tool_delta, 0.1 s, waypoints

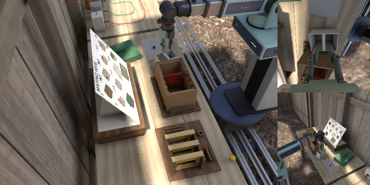R 100 831 1044, 0 100 -1, 90 0 43, 32. Camera 987, -5 75 66, 100 7 0

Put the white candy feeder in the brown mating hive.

R504501516500500501500
